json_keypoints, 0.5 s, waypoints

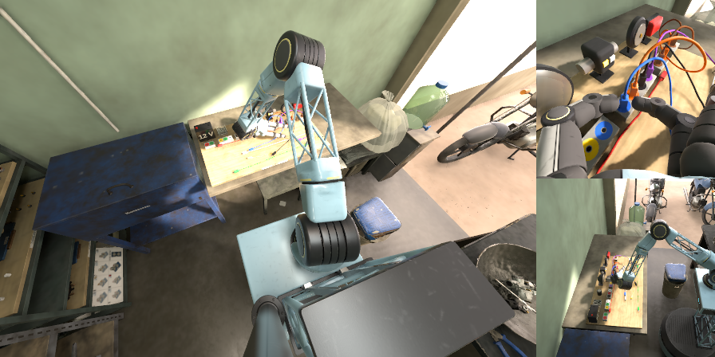R 831 -116 57, 51 -70 -50, -79 -61 4, 17, tips 0 -22 158, 30 125 156, 0 19 160, -30 125 156. Camera 4 181 849, 48 -17 -86, -33 -94 0
{"arm": {"points": [769.5, -32.2, 116.8, 845.4, -105.0, 56.1, 815.9, -127.6, 57.8], "thumb": [0.0, -21.5, 158.1], "index": [30.3, 125.3, 156.4], "middle": [0.0, 19.0, 160.4], "ring": [-30.3, 125.2, 156.5]}}

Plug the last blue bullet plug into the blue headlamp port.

{"arm": {"points": [756.0, -18.4, 185.6, 825.0, -81.0, 107.4, 792.5, -103.3, 106.6], "thumb": [0.0, -22.5, 158.1], "index": [30.3, 125.2, 156.5], "middle": [0.0, 20.3, 160.4], "ring": [-30.3, 125.1, 156.6]}}
